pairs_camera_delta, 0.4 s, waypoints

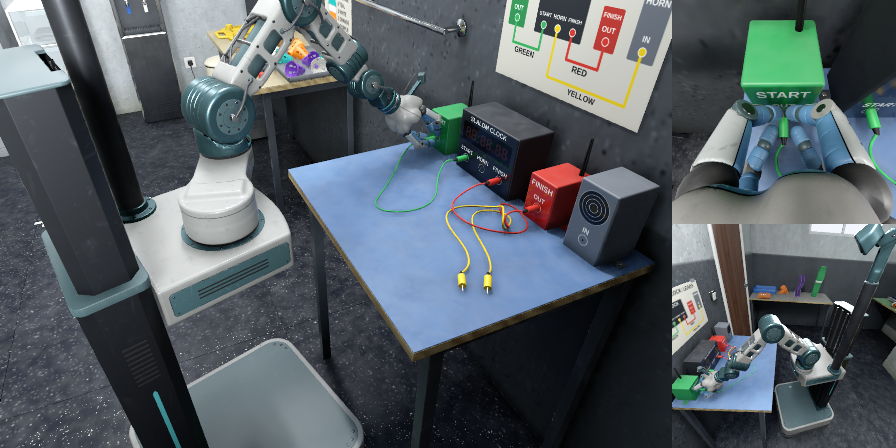R 262 -252 1293, 73 34 59, -14 92 -36, 24, tips 0 -16 158, 17 0 158, 0 27 158, -25 0 158. Base. Camera 614, -4 -81 -58

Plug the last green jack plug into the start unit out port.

position x=-17 y=+7 z=-4 rotation rx=-2.5 ry=-4.1 rz=+5.4 grip=+1 thumb thumb_x=+0 thumb_y=-1 thumb_z=-1 index index_x=+0 index_y=+0 index_z=+0 middle middle_x=+0 middle_y=+0 middle_z=+0 ring ring_x=-1 ring_y=+0 ring_z=-1 | base forward=+0 left=+0 turn_left=+0.0
